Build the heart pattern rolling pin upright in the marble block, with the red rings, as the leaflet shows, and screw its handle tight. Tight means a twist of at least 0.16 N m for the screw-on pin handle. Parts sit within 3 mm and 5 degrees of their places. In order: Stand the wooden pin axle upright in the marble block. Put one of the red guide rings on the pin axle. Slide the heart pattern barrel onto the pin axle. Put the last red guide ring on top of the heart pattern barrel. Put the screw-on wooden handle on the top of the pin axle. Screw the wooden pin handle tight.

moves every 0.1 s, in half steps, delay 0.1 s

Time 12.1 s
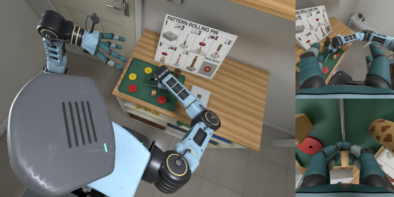C571 R537710341523596515518481597000t519491630i519501628m481517634r481482634e568648269 L478616332589545493511465407112t519566631i519434631m481434631r481566631e397660329

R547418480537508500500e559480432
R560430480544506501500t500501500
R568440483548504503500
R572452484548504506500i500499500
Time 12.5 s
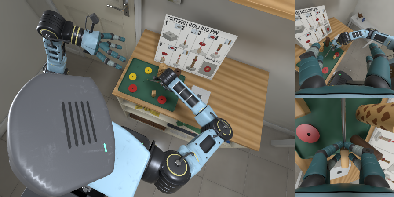C571 R543698339524592531522464591000t519490632i519505630m481518634r481482634e576646260 L478616332589545493510465407112t519566631i519434631m481434631r481566631e397660329

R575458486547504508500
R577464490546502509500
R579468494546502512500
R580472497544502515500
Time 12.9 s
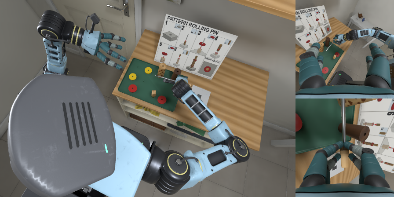C571 R558690338520579558526439575000t519490632i519505630m481517634r481482634e585640238 L479616332589545493511465407112t519566631i519434631m481434631r481566631e397660329

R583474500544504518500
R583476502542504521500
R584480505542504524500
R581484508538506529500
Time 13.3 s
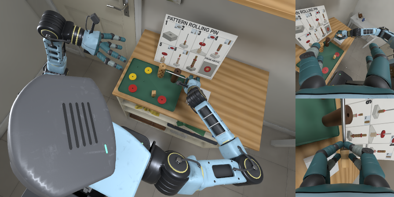C571 R572686338514564575535426557000t519490632i519505630m481517634r481482634e587634225 L479616332589545493511465407112t519566631i519434631m481434631r481566631e397660329

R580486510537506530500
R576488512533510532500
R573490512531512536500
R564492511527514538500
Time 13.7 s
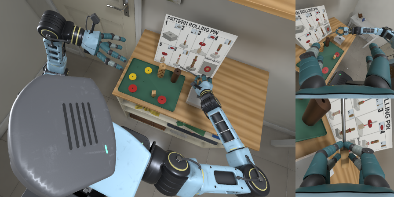C571 R585683341507549587551424539000t519490632i519505630m481517634r481482634e587633220 L479616332589545493511465407112t519566631i519434631m481434631r481566631e397660329

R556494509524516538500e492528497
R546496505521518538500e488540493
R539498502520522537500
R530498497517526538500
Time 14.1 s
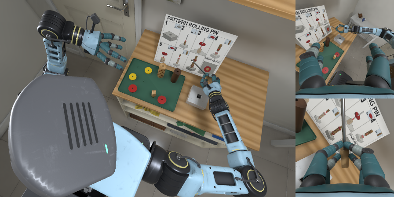C571 R594682343505538592571434524000t519490632i519505630m481517634r481482634e586638219 L479616332589545493511465407112t519566631i519434631m481434631r481566631e397660329

R520500493515528536500e469570482
R511502486514528535500e456584475
R504504481515530534500
R498506473513532532500
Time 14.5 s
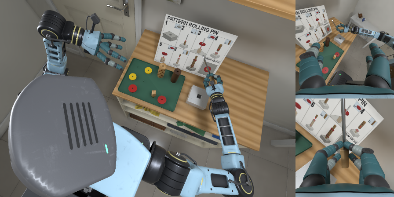C571 R598682342511532594586450507000t519490632i519505630m481517634r481482634e580650215 L479616332589545493511465407112t519566631i519434631m481434631r481566631e397660329

R493506470514534531500e401618476
R486508465516536529500e376626482
R482510461517538528500e350626493
R476512455515538526500e332614504
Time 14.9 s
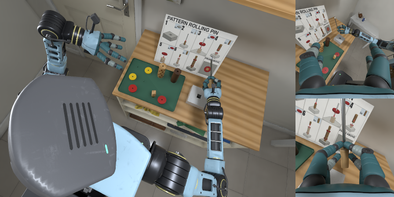C571 R597683337524528593593467486000t519490632i519505630m481517634r481482634e562669211 L479616332589545493511465407112t519566631i519434631m481434631r481566631e397660329

R470514453518538526500e318596513
R466516449519536524500e309574522
R463520450522536524500e310550527
R465522454522532521500e330528527
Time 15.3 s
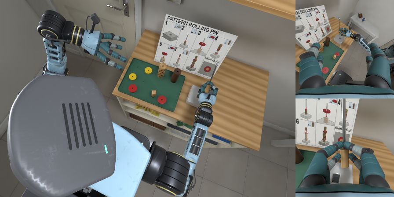C571 R593686328539523589592484464000t519490632i519505630m481518634r481482634e532683213 L479616332589545493511465407112t519566631i519434631m481434631r481566631e397660329

R470526460522528517500e363510523
R478528473519520512500e409500514
R486528485516512509500e451498506
R493520492e480498503
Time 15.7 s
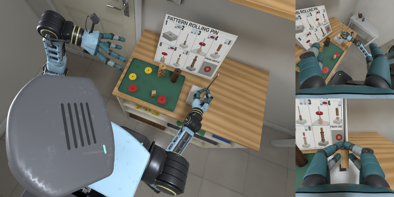C571 R589691322550518585586498449000t519490632i519505630m481518634r481482634e514684215 L478616332589545493511465407112t519566631i519434631m481434631r481566631e397660329

hold
hold
hold
hold
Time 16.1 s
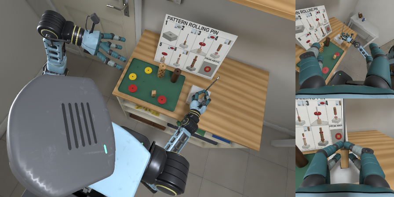C571 R588693321551516584585501448000t519490632i519505630m481518634r481482634e513683215 L478616332589545493511465407112t519566631i519434631m481434631r481566631e397660329

hold
R497496500505496494500
R497496500509490492500
R497496498512488487500
R498500496513488490500
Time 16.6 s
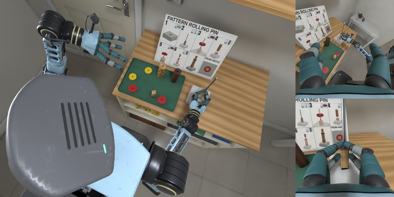C571 R588692322549512586587500451000t519490632i519505630m481518634r481482634e516683213 L478616332589545493511465407112t519566631i519434631m481434631r481566631e397660329

R498500496509490492500
R500500497
hold
hold
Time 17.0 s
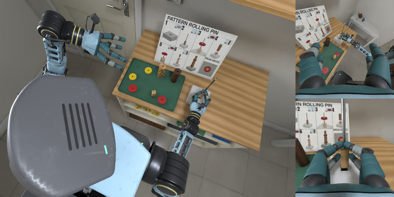C571 R588692322545506589589498455000t519490632i519505630m481518634r481482634e526681206 L479616332589545493511465407112t519566631i519434631m481434631r481566631e397660329

hold
hold
R500500497503500500500
R498504496507498500500
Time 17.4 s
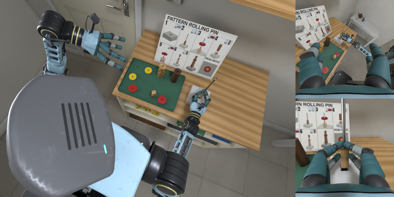C571 R588692322545506589589498455000t519490632i519505630m481518634r481482634e526681206 L479616332589545493511465407112t519566631i519434631m481434631r481566631e397660329

R498510493512498501500
R499510492
R500508493506498502500
R501506496
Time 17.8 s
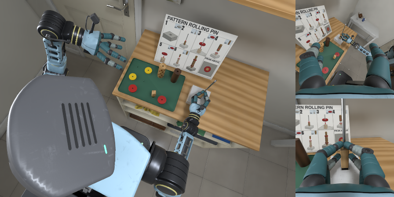C571 R588694321544502590590501456000t519490632i519505630m481518634r481482634e530680204 L479616332589545493511465407112t519566631i519434631m481434631r481566631e397660329

R498506499
R498508499
R498510499e513498500
R500512497
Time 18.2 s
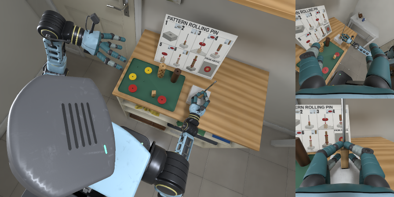C571 R588696321544501590590502456000t519490632i519505630m481518634r481482634e532679203 L479616332589545493511465407112t519566631i519434631m481434631r481566631e397660329

R500514497
R500514497
R498514499
R498512499
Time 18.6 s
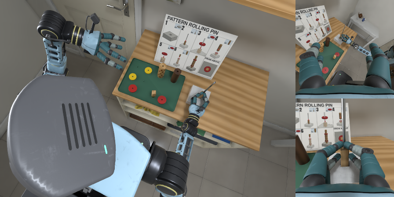C571 R588698321544501590590502456000t519490632i519505630m481518634r481482634e534679203 L479616332589545493511465407112t519566631i519434631m481434631r481566631e397660329

R498512499
R498512499
R498514499
R498514499
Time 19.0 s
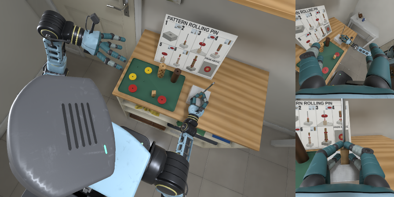C571 R588701321544501590590501456000t519490632i519505630m481518634r481482634e535679203 L479616332589545493511465407112t519566631i519434631m481434631r481566631e397660329

R498514499
R500512497
hold
hold
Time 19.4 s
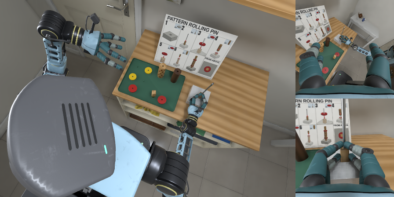C571 R588703321543501590590501456000t519490632i519505630m481518634r481482634e536679203 L479616332589545493511465407112t519566631i519434631m481434631r481566631e397660329

R498502499
hold
hold
R500498500
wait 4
R498500499
Rm500493498r500507498
Rm500499500r500501500
Rt500498500i500502500m500502500r500498500
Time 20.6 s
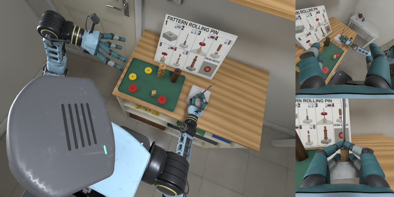C571 R588703321543501590590501456000t519490632i519505630m481518634r481482634e536679203 L479616332589545493511465407112t519566631i519434631m481434631r481566631e397660329

Rt500495500i500504500m500504499r500496499
Rt500491499i500511500m500507498r500493498
Rt500481499i500522501m500515497r500485497
Ri500520501m500510498r500489498
Rt500490500i500514501m500505498r500494499
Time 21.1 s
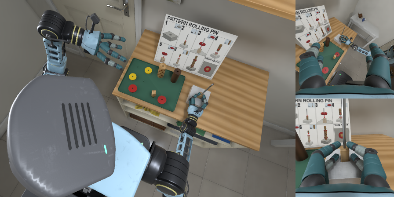C571 R588703321543501590590501457027t519476631i519520631m481529632r481472632e536679204 L479616332589545493511465407112t519566631i519434631m481434631r481566631e397660329

Ri500507500m500500499r500500499
hold
R496498492
R490496477
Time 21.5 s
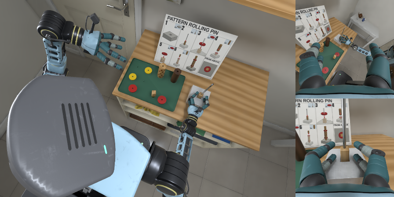C571 R588703321543501590590501457043t519470631i519529631m481531631r481470631e536679203 L479616332589545493511465407112t519566631i519434631m481434631r481566631e397660329

R480492463
R478490453
R478492459m500499500
R488496473501500498500
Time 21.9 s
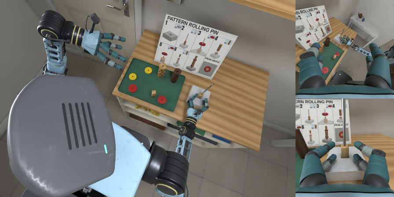C571 R585702315544502590590502456044t519470631i519530631m481531631r481470631e534676197 L479616332589545493511465407112t519566631i519434631m481434631r481566631e397660329

R494498488
hold
hold
hold
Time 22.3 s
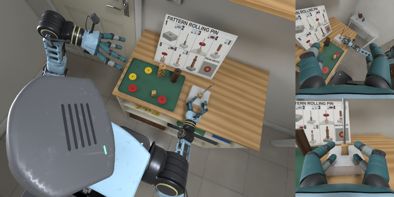C571 R584702313544501590590501456044t519470631i519530631m481530631r481470631e533675196 L479616332589545493511465407112t519566631i519434631m481434631r481566631e397660329

hold
hold
Re508498499
Re529490494
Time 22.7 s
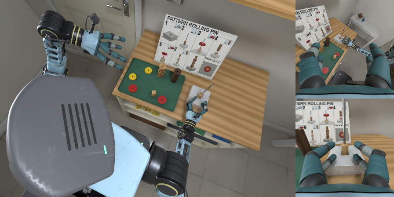C571 R584702313544501590590501456044t519470631i519530631m481530631r481470631e534675196 L479616332589545493511465407112t519566631i519434631m481434631r481566631e397660329

R498498499e554480491
R498498499e576468492
Re594458498
R500500500500500500500e608450506
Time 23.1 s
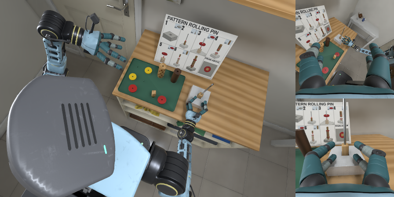C571 R583701313544501590590501456044t519470631i519530631m481530631r481470631e541673195 L479616332589545493511465407112t519566631i519434631m481434631r481566631e397660329

Re614442518
R500500500e613438530
Re604436541
R500500497e594438548
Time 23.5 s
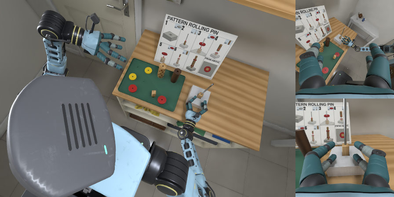C571 R583702313544501590590502456044t519470631i519530631m481530631r481470631e564661199 L479616332589545493511465407112t519566631i519434631m481434631r481566631e397660329

Re579442552
Re568446553
Re556452552
Re546458549
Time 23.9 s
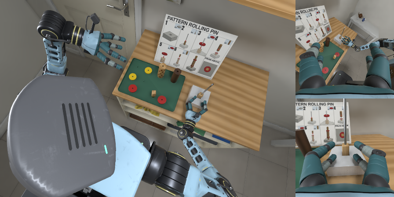C571 R583702313544501590590501456044t519470631i519530631m481530631r481470631e576652208 L479616332589545493511465407112t519566631i519434631m481434631r481566631e397660329

Re537464548
R500500497e527470540
Re518480526
hold
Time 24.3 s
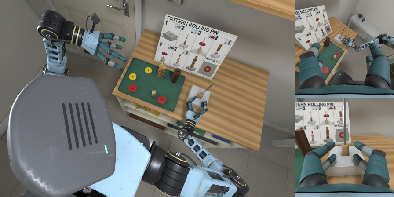C571 R584702313544501590590501456044t519470631i519530631m481530631r481470631e581647214 L479616332589545493511465407112t519566631i519434631m481434631r481566631e397660329

hold
hold
hold
R477492508497500500500t500491500i500510500m500510500r500491500
R454484515496500502500t500489500i500511500m500511500r500489500
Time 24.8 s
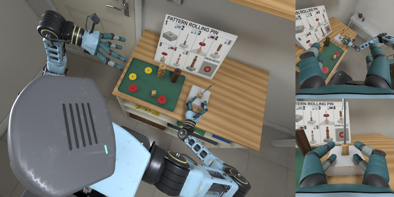C571 R584702313544501590590501456044t519470631i519530631m481530631r481470631e582646215 L479616332589545493511465407112t519566631i519434631m481434631r481566631e397660329

R422476527492500504500
R404468535490500507500
R390464540486498509500
R386464542486498512500
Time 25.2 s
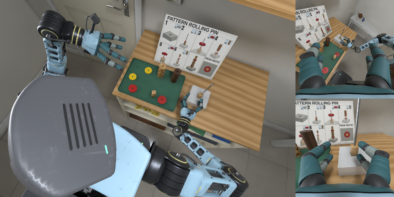C571 R571698318544507589590502456065t519459631i519540631m481540631r481460631e580650217 L479616332589545493511465407112t519566631i519434631m481434631r481566631e397660329

R385466544485496514500
R384470545485494514500
R382474544484490515500
R380478543485488514500e474540571
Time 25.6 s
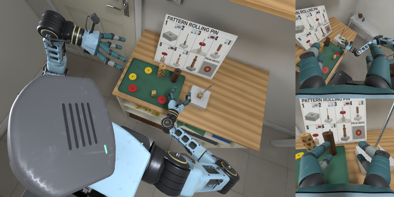C571 R552693325542518589590504457065t519459631i519540631m481541631r481459631e576658224 L479616332589545493511465407112t519566631i519434631m481434631r481566631e397660329

R379482542485488514500e481522598
R378488539486488512500e483506622
R376496535484488511500e477498630
R376504532484488508500e466496629
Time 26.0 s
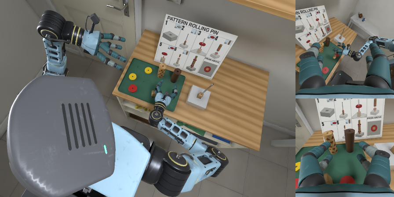C571 R534691332535528589592508461065t519459631i519541631m481541631r481459631e574661237 L479616332589545493511465407112t519566631i519434631m481434631r481566631e397660329

R377512528482488504500e450500620
R376518525483488502500e437502610
R378526519482490501500e426506599
R381532516481492498500e414508591
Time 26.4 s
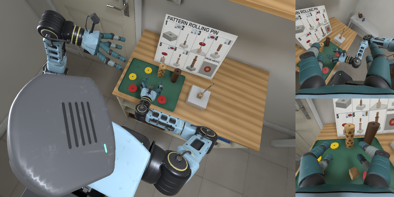C571 R510694338528538588594507467065t519459631i519541631m481541631r481459631e562662262 L478616332589545493511465407112t519566631i519434631m481434631r481566631e397660329

R384540511481494498500e408498589
R390548507482496497500e405488586
R410550503484498498500e417482570
R433546500487498498500e433486550
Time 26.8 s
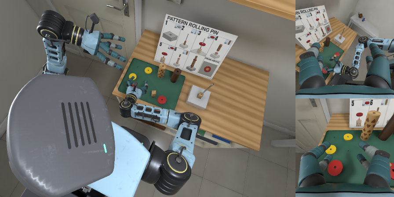C571 R490701340526546585595502469065t519459631i519541631m481541631r481459631e547661276 L478616332589545493511465407112t519566631i519434631m481434631r481566631e397660329

R461530498e461490528
hold
hold
hold
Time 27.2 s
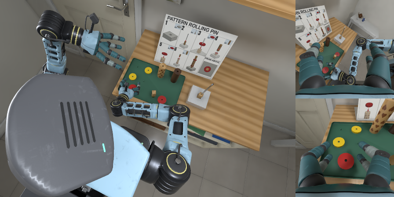C571 R484706340526550583595500470065t519459631i519541631m481541631r481459631e541660280 L478616332589545493511465407112t519566631i519434631m481434631r481566631e397660329

hold
hold
R501514498e498494506
R504526498e494490511
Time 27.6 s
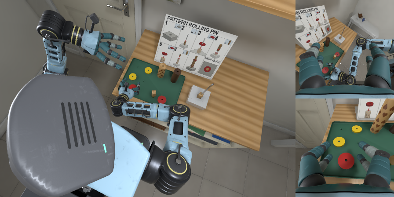C571 R484707340526550582595500470065t519459631i519541631m481541631r481459631e541660280 L478616332589545493511465407112t519566631i519434631m481434631r481566631e397660329

R504534498e493492510
R504532498
R504530498
R502528497
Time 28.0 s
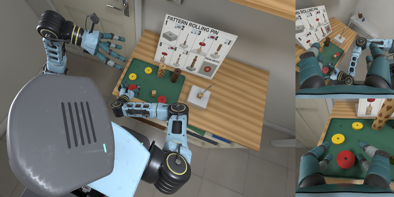C571 R484712341526550583595500470065t519459631i519541631m481541631r481459631e540659281 L478616332589545493511465407112t519566631i519434631m481434631r481566631e397660329

R502518497
hold
hold
hold
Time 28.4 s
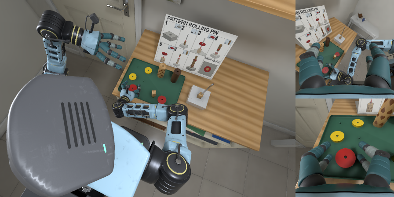C571 R484715341526550583595500470065t519459631i519541631m481541631r481459631e540660281 L478616332589545493511465407112t519566631i519434631m481434631r481566631e397660329

Rm500492500r500508500
Rm500486500r500514500
hold
Rr500509500
Rm500488499r500513499
Rm500487498r500514499
hold
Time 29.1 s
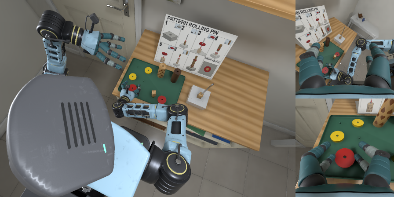C571 R484715340526550582595500470065t519459631i519541631m481533632r481467632e540660281 L478616332589545493511465407112t519566631i519434631m481434631r481566631e397660329

Rm500487498
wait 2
R501486498
R504470498500502500500
R516448495500506500500e518468516
R535432494500510500500e530456520
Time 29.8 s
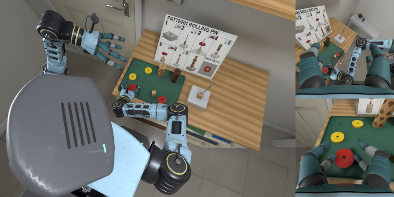C571 R484712340526550582595500470065t519459631i519541631m481525631r481476631e541658282 L478616332589545493511465407112t519566631i519434631m481434631r481566631e397660329

R562420491502516501500e549438522
R583416490502518501500e562432514
R570438490502516501500
hold
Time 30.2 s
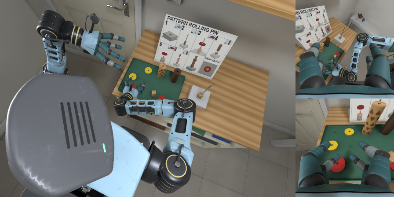C571 R495699339532550580593501462065t519459631i519541631m481520630r481480630e550648284 L478616332589545493511465407112t519566631i519434631m481434631r481566631e397660329

hold
hold
hold
R486510499500496500500m500521501r500479501
